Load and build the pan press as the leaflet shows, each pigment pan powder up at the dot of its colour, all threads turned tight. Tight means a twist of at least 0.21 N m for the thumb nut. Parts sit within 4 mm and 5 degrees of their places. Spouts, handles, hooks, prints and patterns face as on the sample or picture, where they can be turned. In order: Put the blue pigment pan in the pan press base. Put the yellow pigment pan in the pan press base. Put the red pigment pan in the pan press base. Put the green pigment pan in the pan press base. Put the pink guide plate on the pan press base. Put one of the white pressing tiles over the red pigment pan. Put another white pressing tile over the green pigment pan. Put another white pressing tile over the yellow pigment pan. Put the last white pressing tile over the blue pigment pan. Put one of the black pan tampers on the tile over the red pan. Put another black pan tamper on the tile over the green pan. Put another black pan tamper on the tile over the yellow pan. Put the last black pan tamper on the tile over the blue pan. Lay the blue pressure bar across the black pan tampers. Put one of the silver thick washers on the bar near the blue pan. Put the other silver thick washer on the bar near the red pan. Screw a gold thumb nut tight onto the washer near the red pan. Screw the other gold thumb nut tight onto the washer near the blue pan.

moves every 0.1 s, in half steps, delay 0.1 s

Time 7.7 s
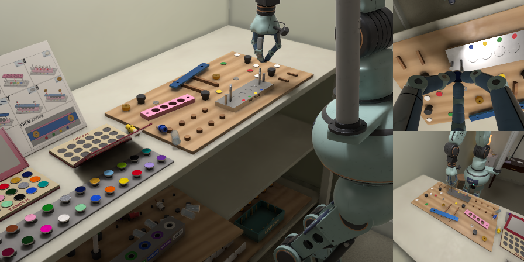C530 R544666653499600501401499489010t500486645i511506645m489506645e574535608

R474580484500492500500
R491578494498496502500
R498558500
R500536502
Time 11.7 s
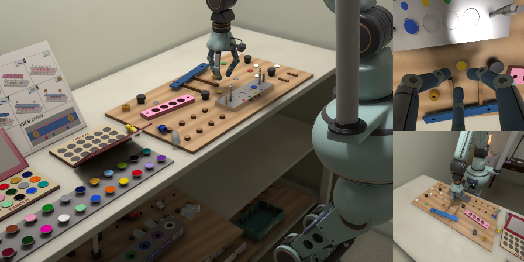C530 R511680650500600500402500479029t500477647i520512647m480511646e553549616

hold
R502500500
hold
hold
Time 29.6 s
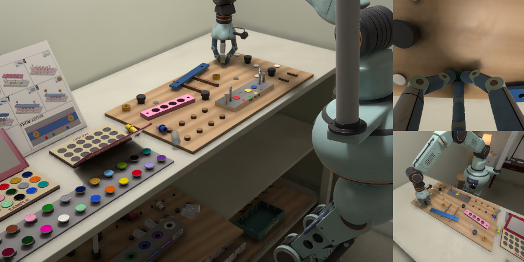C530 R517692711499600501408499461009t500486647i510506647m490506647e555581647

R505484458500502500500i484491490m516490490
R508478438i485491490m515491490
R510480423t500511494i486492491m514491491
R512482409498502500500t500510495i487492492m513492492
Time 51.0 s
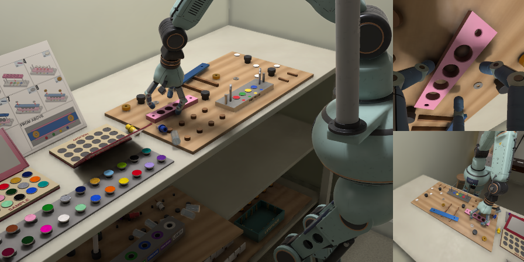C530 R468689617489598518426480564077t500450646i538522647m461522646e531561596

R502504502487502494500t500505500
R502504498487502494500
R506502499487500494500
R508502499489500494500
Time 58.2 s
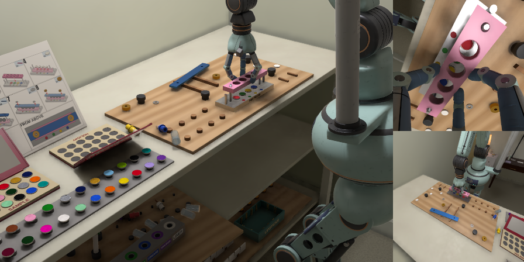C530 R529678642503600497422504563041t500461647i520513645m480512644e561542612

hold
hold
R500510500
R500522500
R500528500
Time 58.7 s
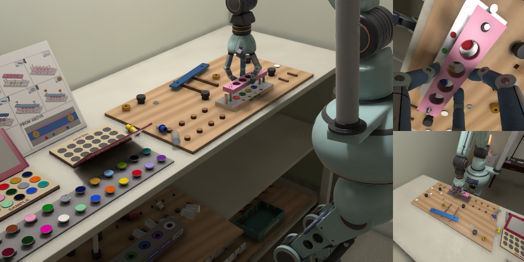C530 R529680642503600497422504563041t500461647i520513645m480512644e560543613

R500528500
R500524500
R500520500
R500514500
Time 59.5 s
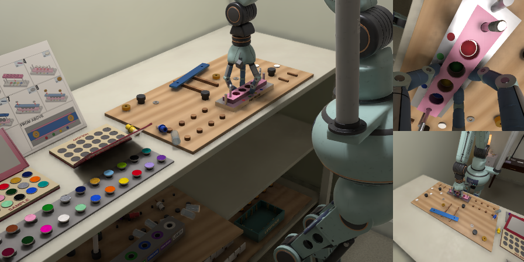C530 R529687642503600497422504563041t500461647i519513645m480512645e556547616

Rt500518495i495492497m502495499
Rt500506499i499496499m500497500
Rt500499500i501500500m499500500
Rt500496500i503501500m497501500
Rt500495500i505502500m495502500
Rt500494500i515507501m485507501
Rt500496499i515506501
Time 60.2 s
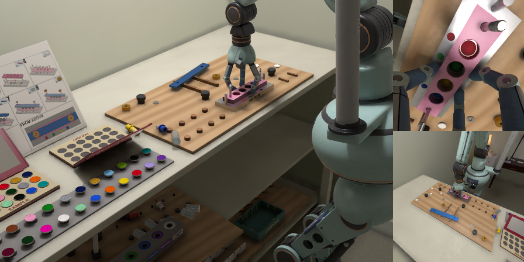C530 R529687642503600497422504563049t500456647i523515645m477514645e557547616

Rt500501499i510505501m490505501
Rt500505500
Rt500505500m498501501
Ri501500500
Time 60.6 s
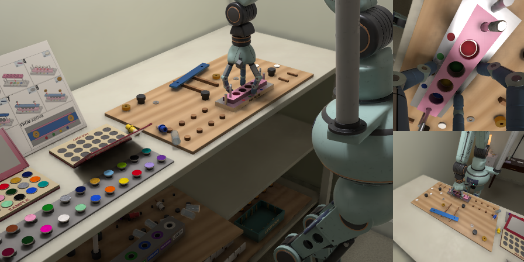C530 R529687642503600497422504563067t500456646i534520646m466520646e557547616

hold
Rt500501500
R500494500
R500484500
R500476500
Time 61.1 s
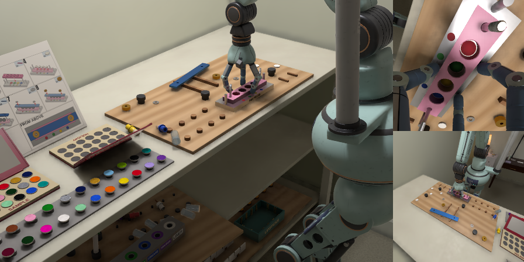C530 R529686642503600497422504563066t500459647i535520646m465520647e557546615

R500472500
R500482500
hold
hold
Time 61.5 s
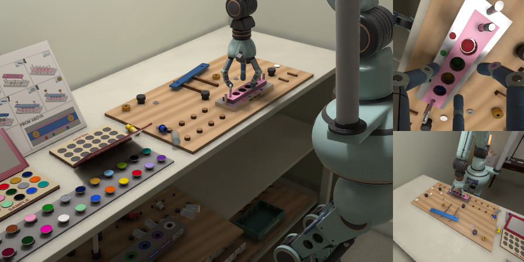C530 R529682642503600497422504563066t500459647i535520646m465520647e559544614

R500500500
R500496500t500506500i495497500m505497500
R500482502500498500500t500512500i490494500m510494500
R503468507t500512500m510494500
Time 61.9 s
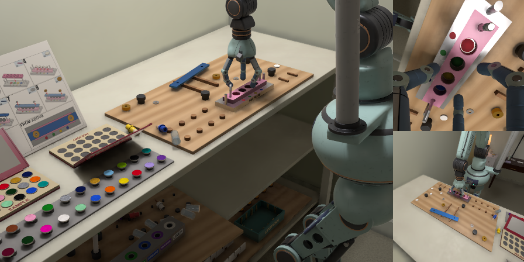C530 R529681642503600497422504563061t500462647i533519646m467519647e560543613

R512458524500494500500t500512500i490494500m511494500
R521454544500488502500i490495500m509495500
R532462564500486502500t500504499i495497499m506497498
R538472579502486502500t500504500i497498500m504498500
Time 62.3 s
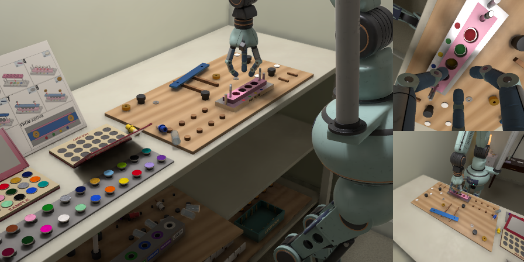C530 R531673647502600497419503559036t500475647i523513646m478513647e565540612

R539486585502486502500t500504499i496497498m505497498
R541496587502484500500t500510496i489493495m512493495
R541512585502484500500t500502499i497498499m503498499
R538526581504486503500t500506498i492496497m507496497
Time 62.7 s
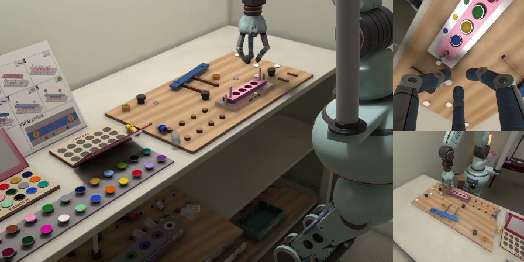C530 R541670667501600498412502548017t500482644i515508643m487508644e570542620

R530540566504486503500t500498502i502502502m498501502
R521548544502488500500t500503499i496498498m504497498
R511542522502492500500t500495502i506504503m493504503
R503530509t500496502
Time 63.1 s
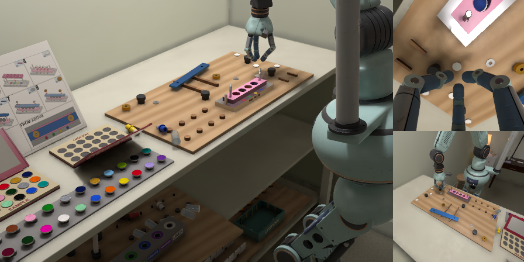C530 R547679680500600499408500540013t500483644i512507643m489506643e570549630

R500516502502498500500m493504503
hold
Ri501500501
hold
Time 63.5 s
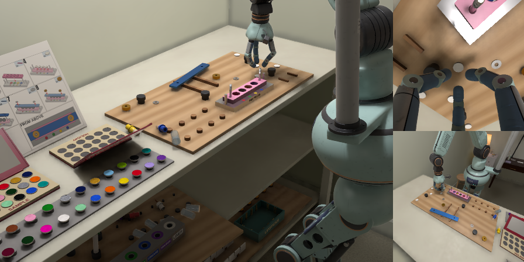C530 R547682680499600500408499538026t500479647i518511646m482510646e569550631

R500502498
R500518500
R500534502
R499542504
R500538502
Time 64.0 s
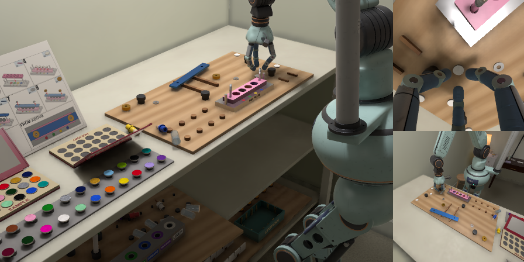C530 R547687680499600500408499538026t500479647i518511647m482510646e568554634

R500528500
R500516500
R500508500
hold
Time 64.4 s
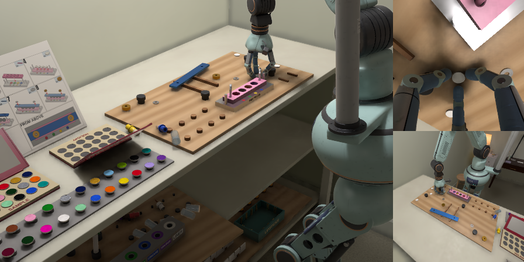C530 R547692680499600500408499538026t500479647i518511647m482510646e567556636

hold
Rt500505500i496497500m504498500
hold
Rt500506500i495497500
Rt500506499i495497500m504498500
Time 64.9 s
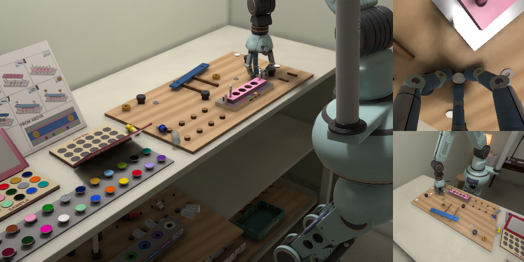C530 R547692680500600500408500538020t500481647i515508647m485509646e567556636

Rt500507499i495498500m504498500
Rt500506499i495497499m504498500
Rt500503499i495498498m504498498
Rt500505497i492497496m507496496
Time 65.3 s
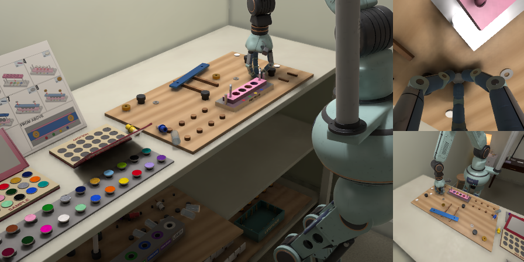C530 R547692680499600500408499538014t500485647i513507647m487508647e567556636

hold
Rm505496497
Rt500503498i495497497m505497497
Rt500504498i494496496m506496496
Rt500505498i493495496m507496496
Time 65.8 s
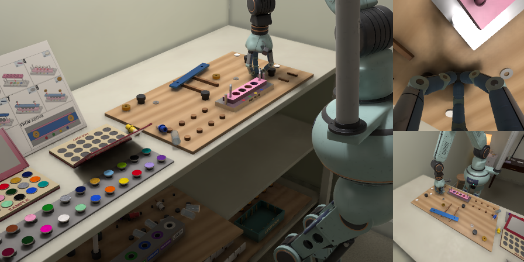C530 R547692680499600500408499538008t500488645i510506645m489507645e567556636

R500494498500496500500t500506497i492495495m508495495
R499476496500490500500t500507497i490494495m509494495
R494454487500480500500t500508496i489494494m510494494
R487440470500472500500t500509495i488493493m512493493
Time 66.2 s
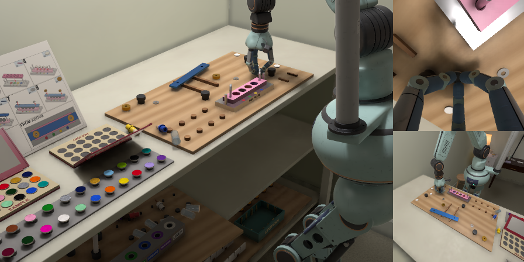C530 R546687679499600500405499531008t500487646i509505645m489506645e568553633

R478438450500466500500
R468448434500464500500t500511495i487492491m514492492
R463464425500464500500t500511494i486492490m515492491
R460478419500462500500t500512493i485491489m516491490
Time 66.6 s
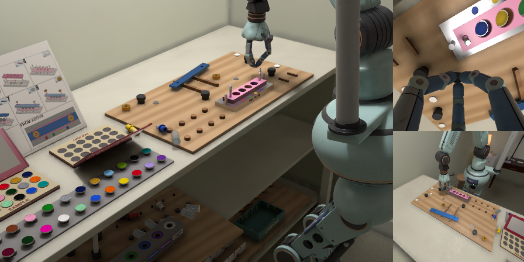C530 R540676666499600501400499505008t500487646i509505645m489506645e568543620

R461490417498464500500t500513493i484491489m517491489
R459496415498462500500t500514492i483490488
R459504415500462500500
R459510415500464500500
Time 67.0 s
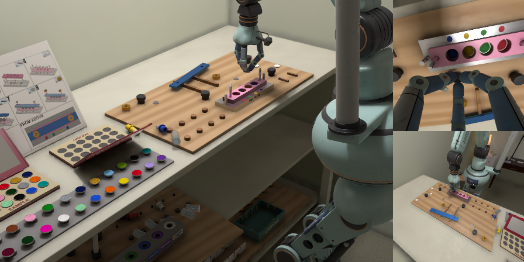C530 R532674650499600501402500480008t500487645i509505645m489506645e566540613

R460516421498466500500
R463522427498466500500
R472524445500472500500
R483522465500482500500
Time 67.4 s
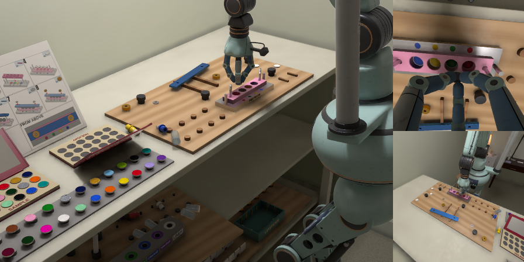C530 R525678633500600501410500456008t500487645i509505645m489506645e561540607

R493514483498490502500
hold
R500502500
hold
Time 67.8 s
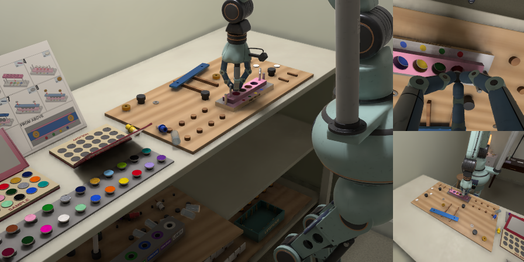C530 R523681630499600500413500450008t500487645i509505645m489506645e558541606

hold
R500506498
R503514496
R503516496
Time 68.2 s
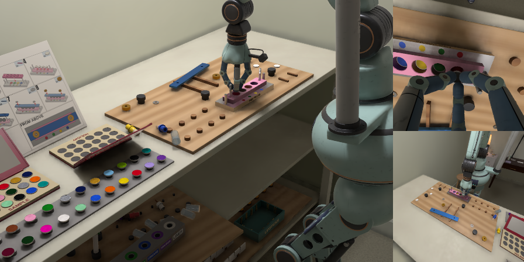C530 R523682629499600500413499451008t500487645i509505645m489506645e558541607

R500512500
R498506500
R500502500
hold
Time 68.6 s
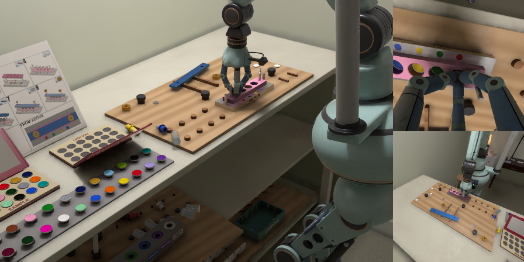C530 R523684629499600500413499451008t500487645i509505645m489506645e556543608

hold
Rt500513493
Rt500509495i488494492m512493492
Rt500500499i499500498m502499498
Rt500494501i506504501m495503501
Rt500493501i508505501m494504501
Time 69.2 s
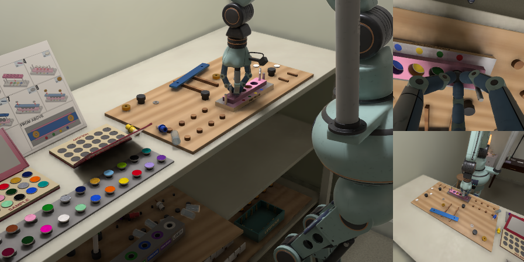C530 R523684629499600500413499451009t500486645i510506645m489506645e556543608

Ri508505502m493504502
Ri504502501m497502501
hold
hold
R504492515500498500500t500498500i501501500m499501500
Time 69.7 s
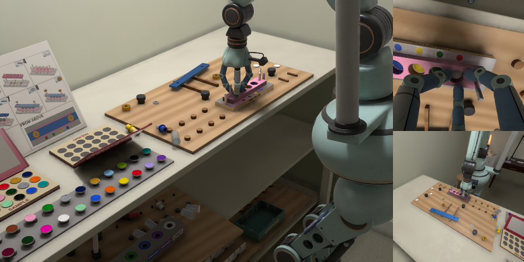C530 R523684629499600500413499451023t500480646i517510646m483510646e556543608

R511486530500496500500
R518484551500494500500t500499500
R525486571500492500500
R529488586500490500500
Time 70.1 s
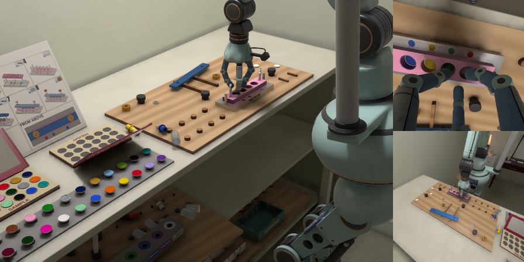C530 R526681635499600500415499448026t500479646i518511646m482510646e559542610

R532490592500490498500
R533492596500490498500
R533494596502488500500
R533496596502488500500
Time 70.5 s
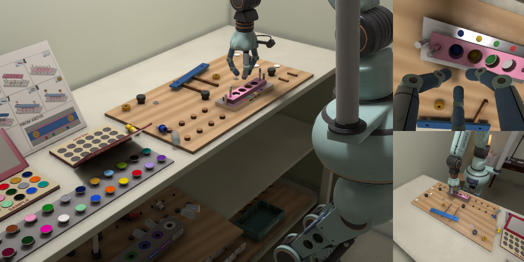C530 R533679658499600500419499441026t500479646i518511646m482511646e564545620

R534498594500488500500
R533498596500488500500
R533500596502490498500
R533502596502490498500
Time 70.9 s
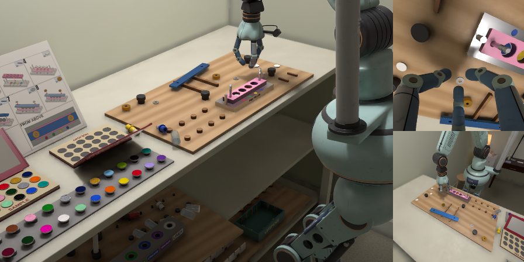C530 R540678679499600499425499434026t500479646i518511646m482511646e567550630

R534504594502488500500
R531508586502490500500
R524510569502492500500
R516512549502494500500
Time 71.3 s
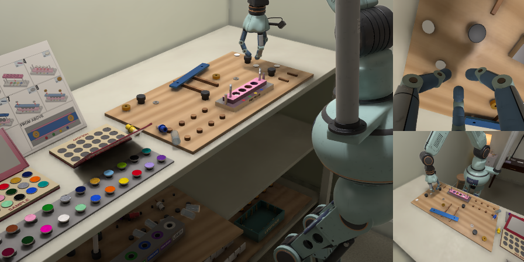C530 R546679696499600500430499429026t500479646i518511646m482511646e570556638

R510512528500496500500
R504508511
hold
R500500500
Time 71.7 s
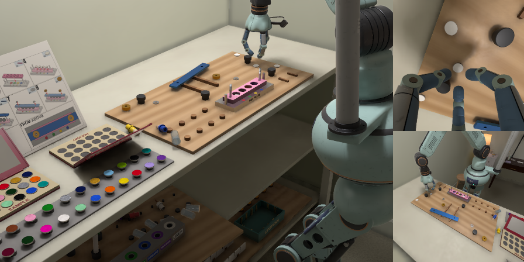C530 R548682704499600500432499426026t500479646i518511646m482511646e571561642

hold
R498504500
R498518500
R496534501502500500500
R495542503
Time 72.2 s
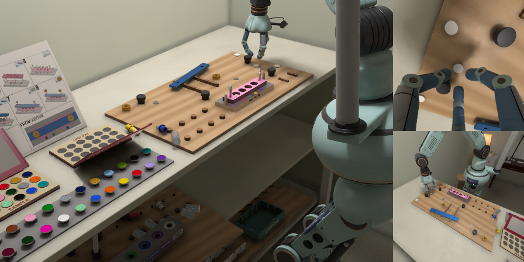C530 R548683704499600500432499427026t500479646i518511646m482511646e570562643

R498538502
R500528500
R500518500
R500510500
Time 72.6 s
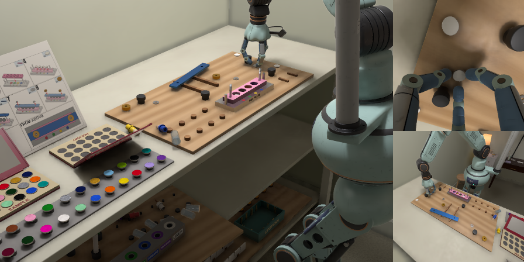C530 R548691704499600501432500427026t500479646i518511646m482511646e569566646

hold
R500502500
Rm499500500
Rt500504500i497498500m504498500
hold
Rt500505500
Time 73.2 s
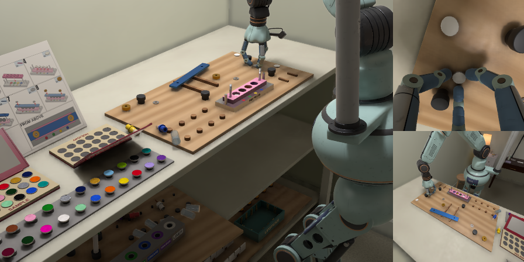C530 R548692704499600501432500427023t500481647i517510647m484509646e569567646

Rt500505500i496497500m504497500
Rt500504500m504497500
Rt500505500i496497500
Rt500499500i495497500m499500500
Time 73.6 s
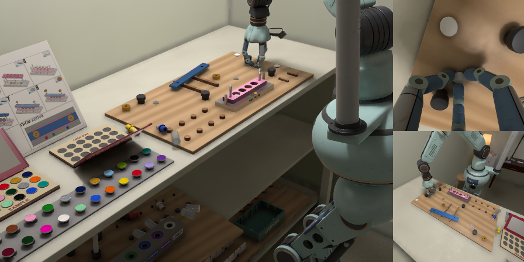C530 R548692704499600500432500427017t500485647i517510647m487508647e569567646

Rt500499500m499500500
Ri494496499
Ri493496499
Rt500503499i494496497m504498498
Rt500506497i490494495m508496496
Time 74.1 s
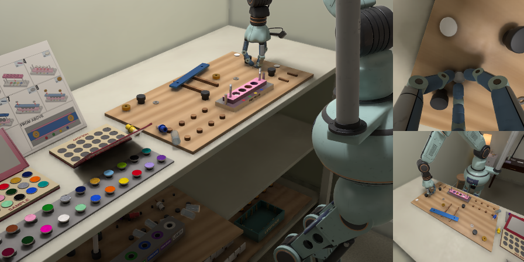C530 R548692704499600500432500427017t500485647i515509648m486508647e569567646

Rt500506497
Rt500506498
Ri494497497m506496497
Rt500505498i493496496m507496496
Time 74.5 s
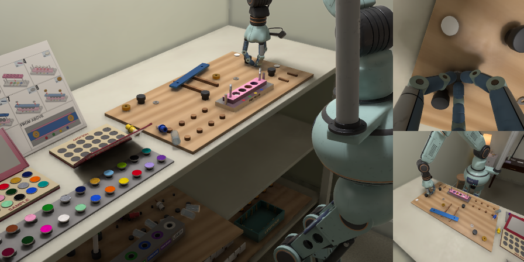C530 R548692704499600501432500426008t500488645i511506646m490506645e569567646

Rt500506498i492495496m508495496
R498504498t500507497i491494495m509494495
R496496485500504500500t500507496i490494494m510494494
R491486468500508500500t500508495i489493493m511493493
